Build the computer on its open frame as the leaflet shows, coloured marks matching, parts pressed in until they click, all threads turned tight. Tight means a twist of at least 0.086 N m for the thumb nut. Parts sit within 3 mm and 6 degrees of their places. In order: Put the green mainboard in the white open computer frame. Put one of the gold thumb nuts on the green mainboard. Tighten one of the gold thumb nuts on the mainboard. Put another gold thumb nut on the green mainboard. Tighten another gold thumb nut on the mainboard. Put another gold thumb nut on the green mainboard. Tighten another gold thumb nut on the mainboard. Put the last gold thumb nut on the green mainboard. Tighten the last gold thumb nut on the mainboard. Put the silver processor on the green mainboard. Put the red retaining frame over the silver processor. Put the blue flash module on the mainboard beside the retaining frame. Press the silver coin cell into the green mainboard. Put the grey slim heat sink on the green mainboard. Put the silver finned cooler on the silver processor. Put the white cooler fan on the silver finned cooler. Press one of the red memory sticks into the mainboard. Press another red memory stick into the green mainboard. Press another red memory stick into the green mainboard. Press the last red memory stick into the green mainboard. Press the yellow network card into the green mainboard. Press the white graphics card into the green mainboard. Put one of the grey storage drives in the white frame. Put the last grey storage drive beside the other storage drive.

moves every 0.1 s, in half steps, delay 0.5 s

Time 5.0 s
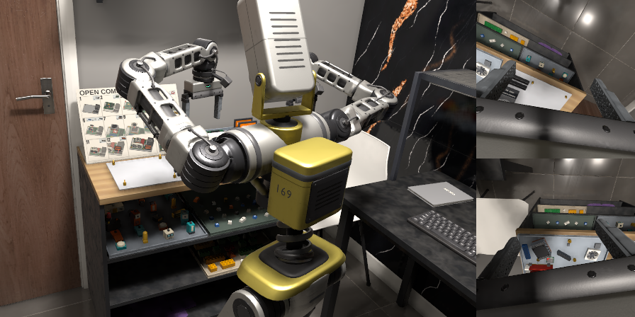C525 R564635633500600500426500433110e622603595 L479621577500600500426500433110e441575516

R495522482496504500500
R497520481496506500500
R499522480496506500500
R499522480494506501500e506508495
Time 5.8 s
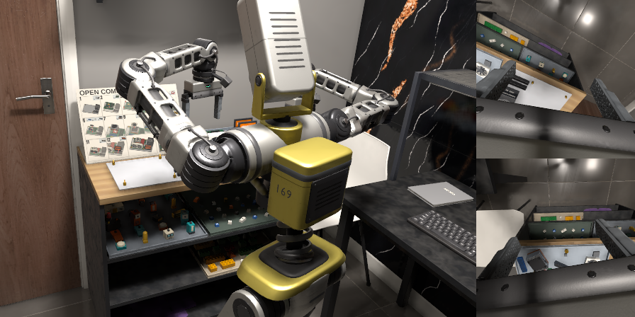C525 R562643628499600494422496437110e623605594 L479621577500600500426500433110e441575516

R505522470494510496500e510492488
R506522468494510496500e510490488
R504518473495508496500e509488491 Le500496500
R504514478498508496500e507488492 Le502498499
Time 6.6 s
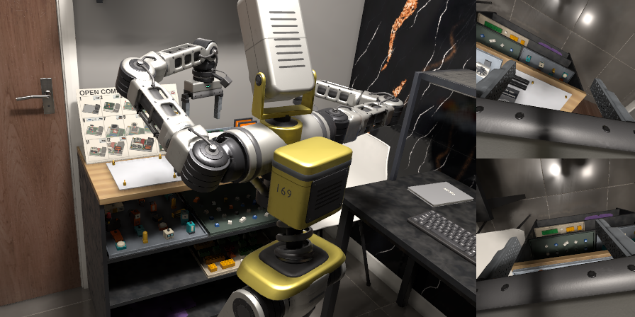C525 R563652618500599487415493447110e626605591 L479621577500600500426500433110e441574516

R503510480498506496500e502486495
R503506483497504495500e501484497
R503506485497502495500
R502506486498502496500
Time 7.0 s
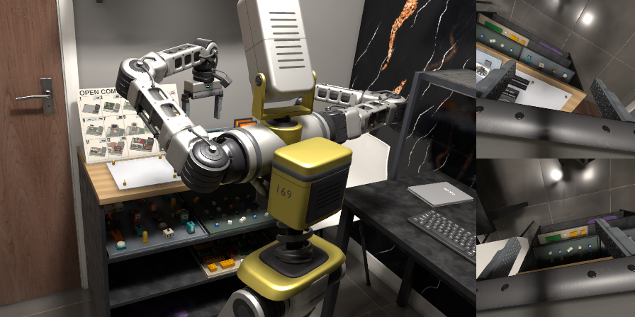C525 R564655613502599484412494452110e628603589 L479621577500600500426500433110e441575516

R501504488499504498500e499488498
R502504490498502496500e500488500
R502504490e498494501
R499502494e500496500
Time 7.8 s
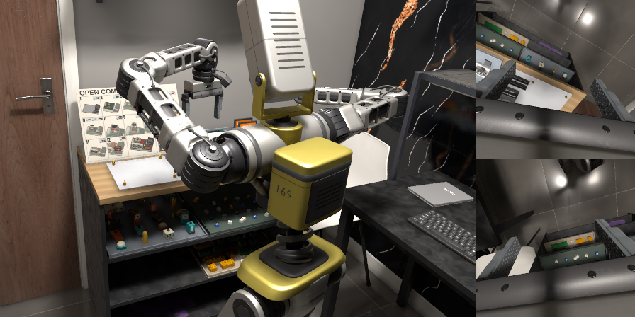C525 R566658605508598481410499457110e628598588 L479621577500600500426500433110e441575516

R500500500500500500500
hold
B500500498
B500500490
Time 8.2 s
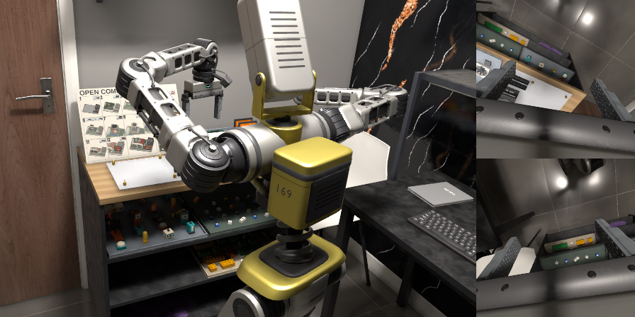C525 R566658604508598481410499457110e628597588 L479621577500600500426500433110e441574516

B500500478
B500500465
L503500501 B500500454
R502500499 B500500444
B500500436
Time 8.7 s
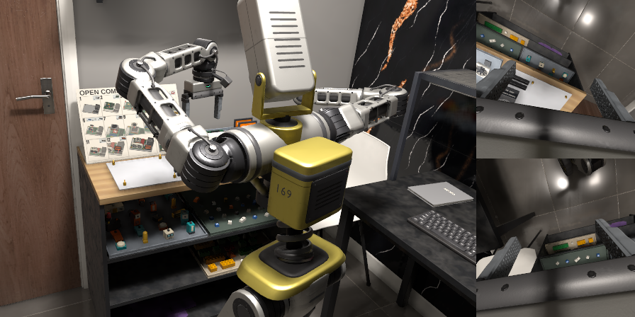C525 R566659604509598481409500458110e628597588 L479621577500600500426500433110e441574516

R502500499 B500500430
B500500427
B500500426
B500500427
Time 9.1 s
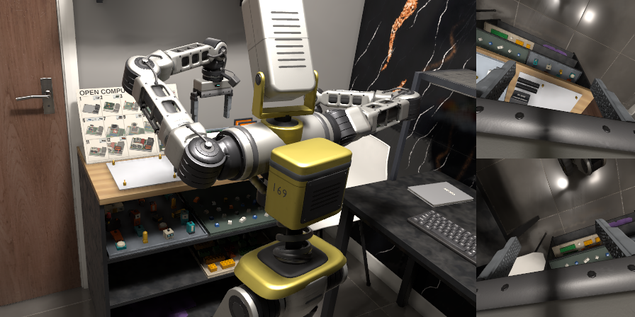C525 R577659601507598480406500467110e637597579 L488621582500600500419500441110e444574526

B500500430
B500500436
L500500500 B500500444
B500500453
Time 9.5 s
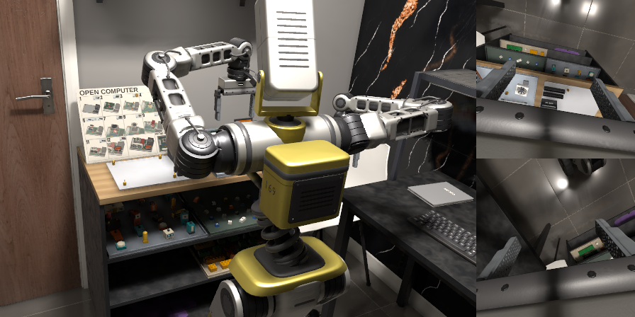C525 R598659590502598479401500488110e652597556 L507621591500600500409500459110e453574545

B500500464
B500500477
R499500503 L498500501 B500500490
B505500498
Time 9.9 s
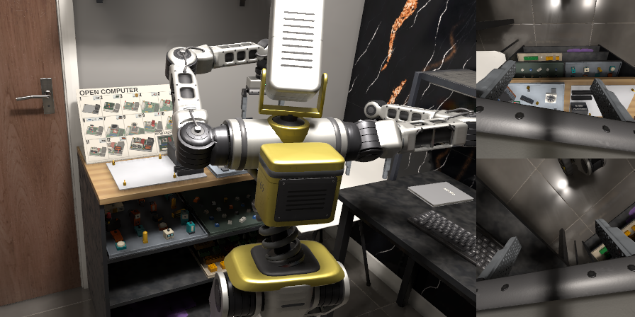C525 R615659577498598479400500507110e663597530 L526621595500600500403500477110e465574562

B514500500
L499502503 B526500500
B537500500
B547500500
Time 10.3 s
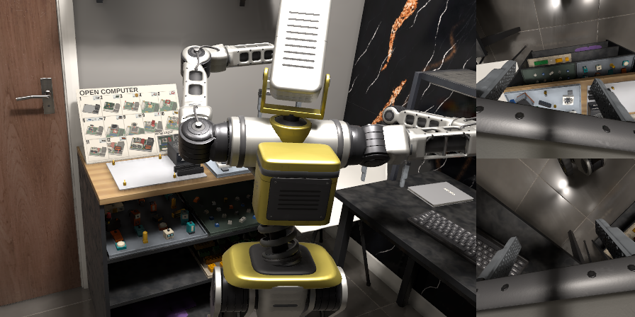C525 R626659565495598480402500521110e666597515 L541621596500600500400500491110e474574570

B554500500
B560500499
B563500499
B564500500
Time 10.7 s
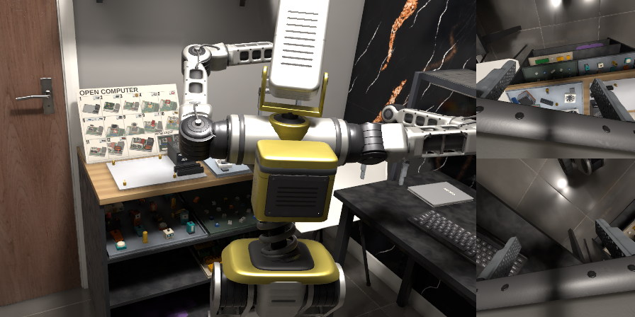C525 R626658570495598480402500521110e665597521 L540620601500600500400500491110e473574576

B563500500
B560500500
B555500500
B547500500
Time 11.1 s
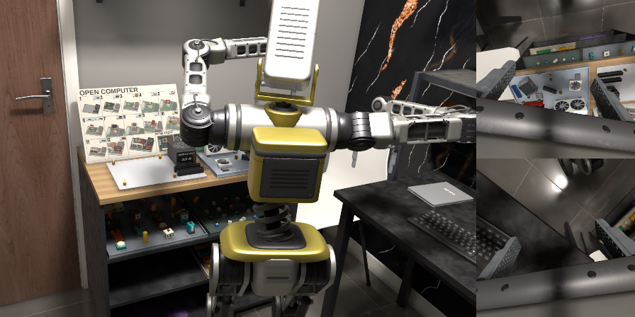C525 R624659594495598480402500521110e663597544 L538621624500600500400500491110e471575599

B538500500
B527500500
B516500500
B505500501
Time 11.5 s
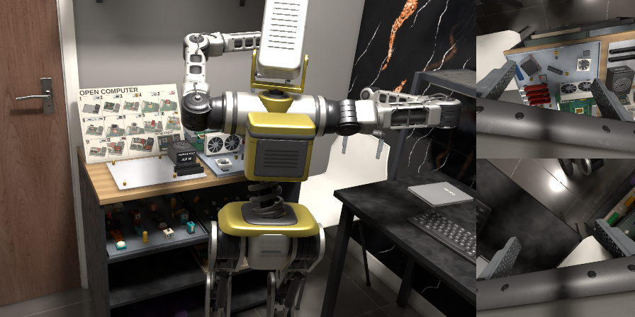C525 R621659622495598479402500521110e661597572 L536621653500600500400500491110e469575627

B500500506
B499500515
R498500501 L498500501 B500500526
B501500535
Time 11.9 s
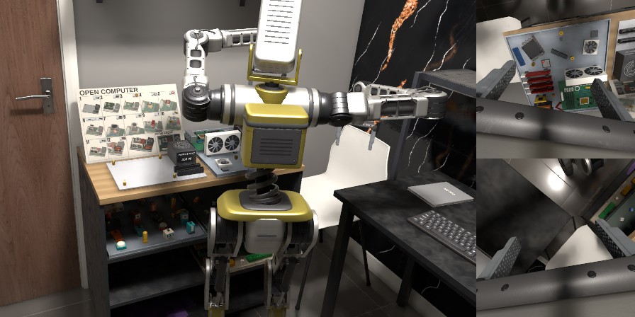C525 R620659640495598479402500521110e660597589 L534621670500600500400500491110e467575644

R498500501 B501500543
B500500551
L497500499 B500500559
R498498501 B500500565
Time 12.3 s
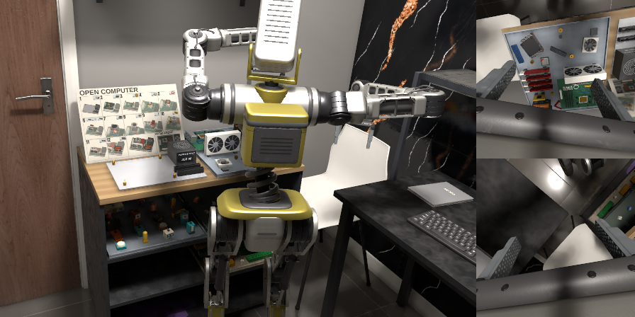C525 R619659641496598480402500520110e659597593 L533621671500600500400500490110e466575644

B500500570
B500500574
R500500500 B500500577
B500500579
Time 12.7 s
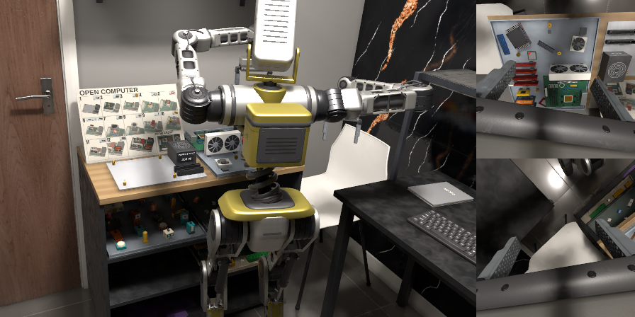C525 R608659653498598479400500506110e655598610 L519621671500600500403500477110e457575635

B500500579
B500500578
B500500576
B500500573
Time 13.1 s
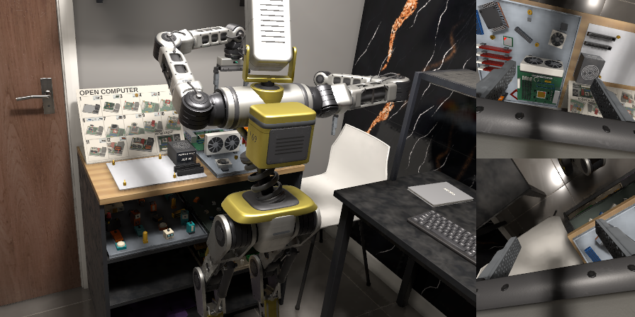C525 R588658668503598479401500485110e644598635 L498621665500600500410500456110e444575618

B500500568
B500500562
B500500556
B500500549
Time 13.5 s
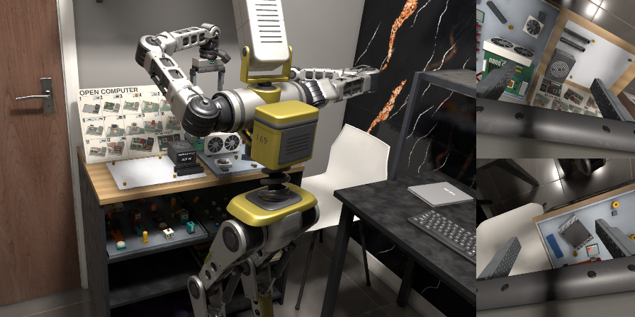C525 R563659679508598480408500461110e625598661 L476621655500600500423500436110e435575595

B500500541
L501500502 B500500532
R503500501 B500500522
B500500512
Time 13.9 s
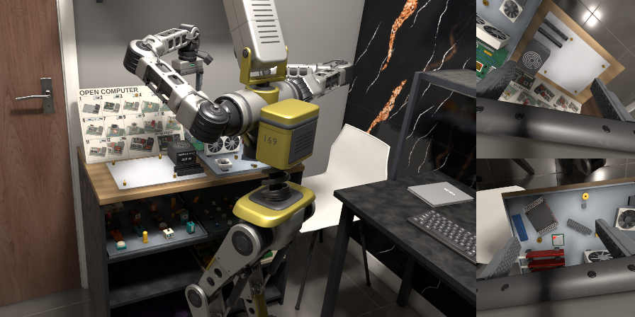C525 R539659683512598483418500443110e603598678 L459621641500600500438500421110e432575574

L501500502
hold
hold
hold
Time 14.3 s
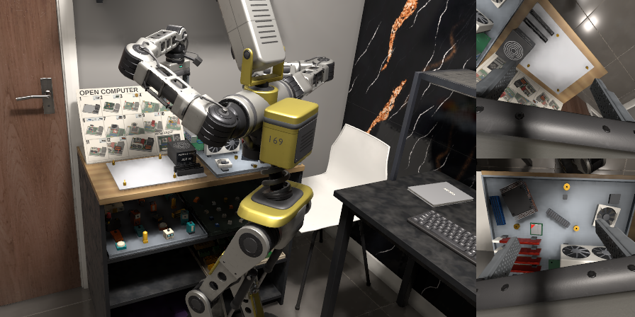C525 R526658683514598484425500433110e589598687 L451621632500600500448500414110e433575562

R487506522501504502500 L476500488500494500500
R472514550504508503500 L450500476500486500500
R460520572506510504500 L431500466500480500500
R453526584507512505484 L420500458500476500500
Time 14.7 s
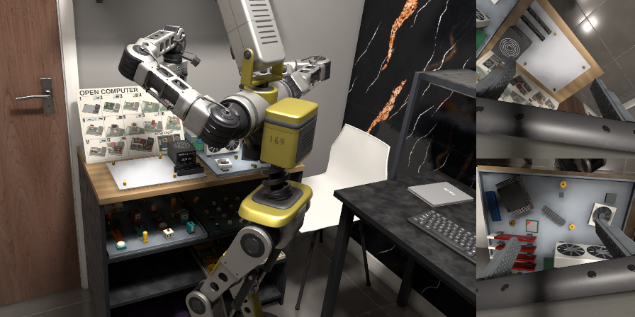C525 R523659683514598485428500431110e587597688 L449621630500600500451500413110e433575560

R452532590508512507500 L418500450500474500500
R450538591510512506460 L418502445500474500500
R452542590510514506475 L423500441500476500500
R452546590510514506481 L426500439500476500500
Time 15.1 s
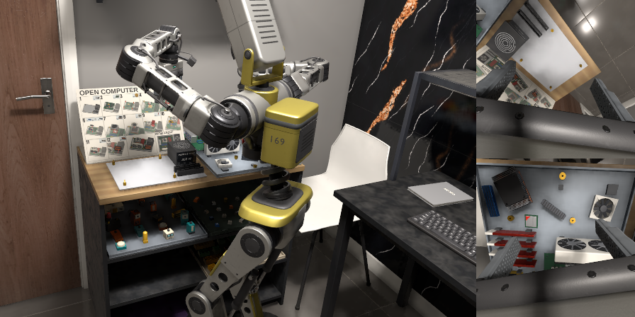C525 R520660688513598485425500433110e584600690 L444621627500600500455500410110e431575557

R452550587509512504500 L429500435498474501500e492500444
R453552584509512504500 L431500432498474501500
R456554581511512503500 L437498429500476500500
R460552576511510503500 L439500425500476500500
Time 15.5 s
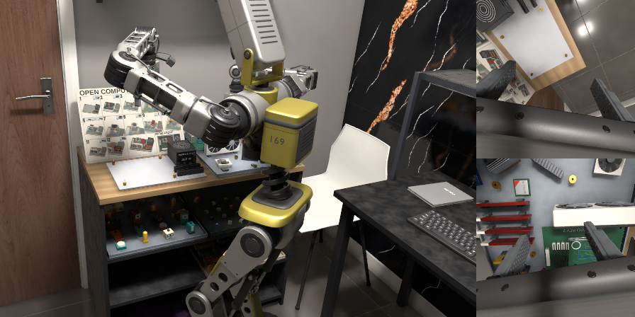C525 R509667707507599489420500440070e575611694 L426621616500600500473500404110e426577545

R468542561509508504500 L442500422500474500500
R477530543506506504500 L450500424500476500500
R488516524 L471500452498486501500
hold
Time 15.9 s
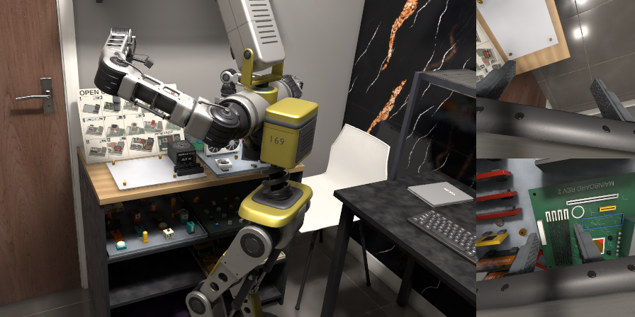C525 R499678726503600494414500449051e561623696 L411621602500600500492500400110e424578532

hold
L501498502500500500500
R499502498 L496500493500498500500
R502514495503502501500 L481500463500490500500
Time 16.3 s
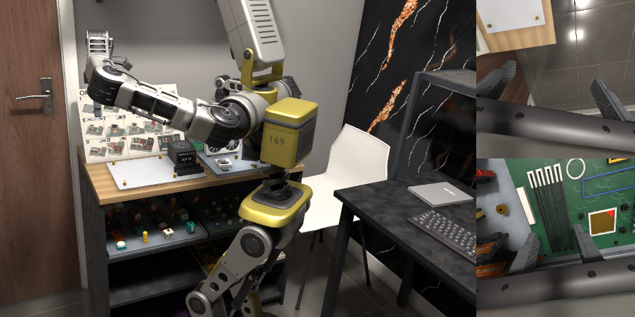C525 R492687739501600499411500455051e548629696 L398621585500600501511501401110e423581519

R503528489 L465500431500480500500e509502451
R503528489 L458500414500474500500
R500522496 L464500411500474500500
R499520498 L467500409500476500500
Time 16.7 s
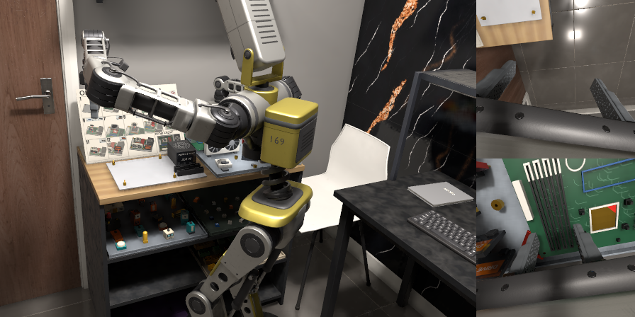C525 R491688740500600500411500455051e547629696 L397621583500600500513500401110e423581518

R500518500 L473500413500478500500
L484500447500486500500
R500502500 L496500484
L500500500498498501500
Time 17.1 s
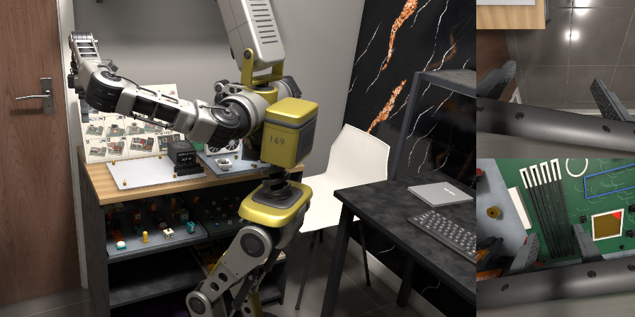C525 R492692739500600501410500455051e549630695 L391621570500600500526500403110e425582509

hold
hold
R500502500500500500460 L492500462500490500500
R500500500500500500460 L484500421500480500500
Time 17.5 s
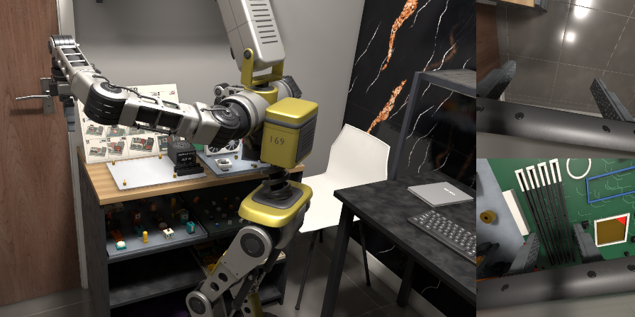C525 R491696739500600501410500455051e548632695 L385621553500600501540501409110e428585498

R502488499500500500460 L485500404500476500500
R500474500500500500490 L490500411500476500500
R498466501500500500490 L496500426500480500500
R497468499501500502490 L499500445500486500500
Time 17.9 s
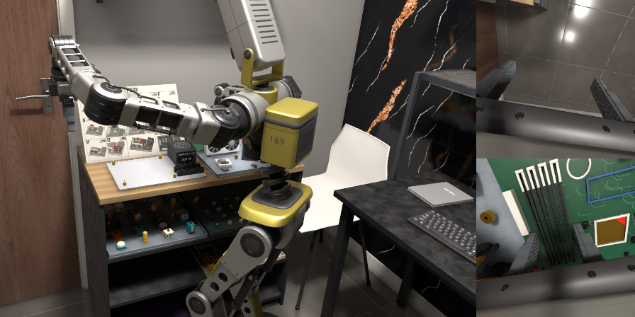C525 R491696739500600501411500455051e548632695 L385621553500600500542500409110e428585498

R499478498 L499500471
R500488500497500504500 Le506496495
hold
hold
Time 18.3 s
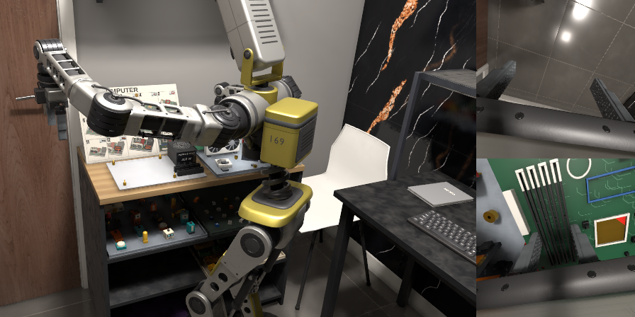C525 R492695738500600501411501455043e549631695 L383621537500600500554500416110e433588487

L502500499
hold
hold
hold
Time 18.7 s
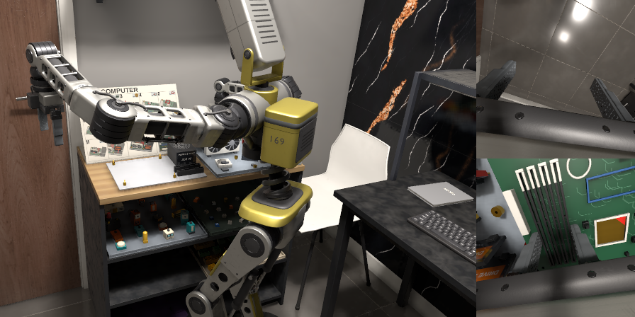C525 R492689738500600502411501455043e550629696 L382621527500600500561500421110e435590484

R501472493497500504500
R503442487e518474509
R505418484e521466510
R507410478e522468507
R510422466e527474504
R513440451e535474502
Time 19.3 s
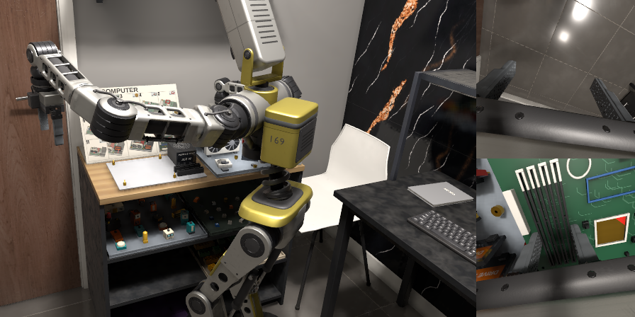C525 R492689739500600501411501455043e550629696 L383621527500600500561500421110e435589484

R515454427
R514464408
R504480397
R491494395
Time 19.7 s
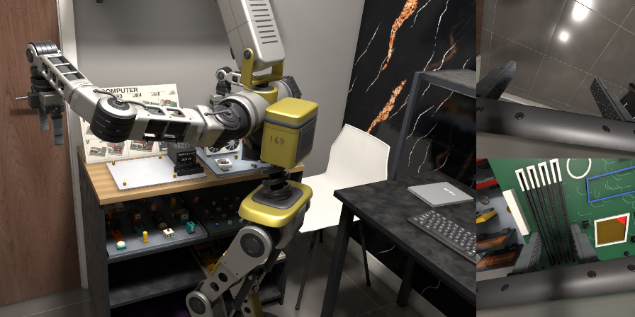C525 R493674735500600501411500455043e555623697 L382621527500600500561500421110e435589484

R472504397
R457508403
R441512411
R430510419495500503500
